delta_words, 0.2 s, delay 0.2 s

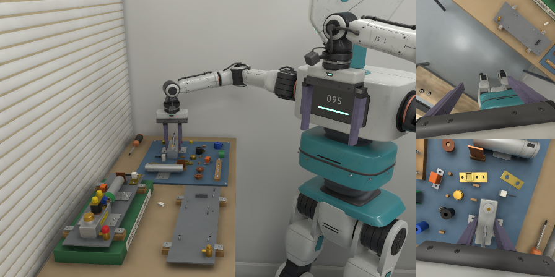R -152 639 1498, 0 100 0, -100 0 1, 43. L 303 340 891, 0 100 0, -65 0 76, 128. Base. Camera 664, 0 37 93, 100 0 0

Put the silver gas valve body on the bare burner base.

R up 17 near 1 close 10 L right 0 B500500500
